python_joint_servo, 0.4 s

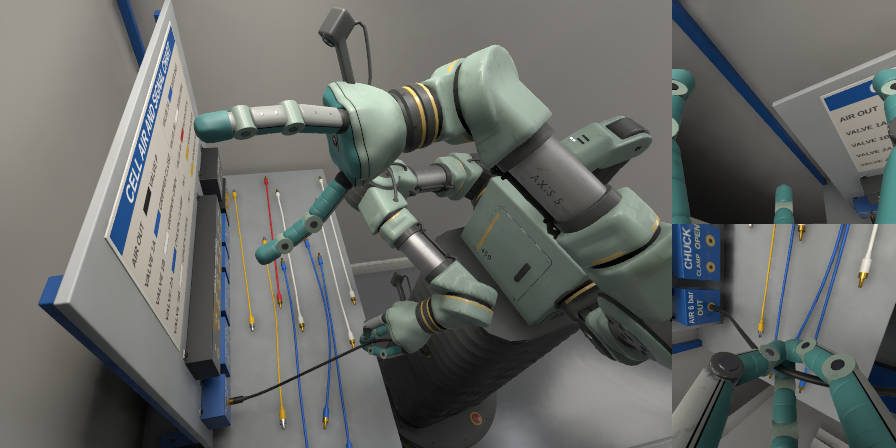R joints 107 -4 -94 107 128 -134 11, 457 50 1053, 53 -25 -81, -66 48 -58, 0, tips 0 -4 147, 5 4 148, -5 4 149. L joints 139 11 -95 67 -139 82 -51, 655 42 1535, 98 0 -17, 0 -100 0, 142, tips 0 82 147, 71 -41 147, -71 -41 147. Torso joints 361. Base. Camera 673 287 1732, -29 -61 -74, -93 35 8
right.servo_j([1.861, -0.068, -1.644, 1.870, 2.231, -2.331, 0.191])
right.gripper.move(0.000)
right.move_thumb(0.000, -0.004, 0.147)
right.move_index(0.005, 0.004, 0.148)
right.move_middle(-0.005, 0.004, 0.149)
left.servo_j([2.427, 0.186, -1.659, 1.170, -2.426, 1.430, -0.891])
left.gripper.move(0.142)
left.move_thumb(0.000, 0.082, 0.147)
left.move_index(0.071, -0.041, 0.147)
left.move_middle(-0.071, -0.041, 0.147)
torso.move(0.361)
base.move(0.000, 0.000, 0.000)

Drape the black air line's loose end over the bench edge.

right.servo_j([1.692, -0.097, -1.650, 1.937, 2.199, -2.220, 0.347])
right.gripper.move(0.066)
right.move_thumb(0.000, 0.033, 0.115)
right.move_index(-0.039, -0.023, 0.094)
right.move_middle(0.040, -0.023, 0.093)
left.servo_j([2.421, 0.186, -1.660, 1.170, -2.428, 1.427, -0.888])
torso.move(0.362)
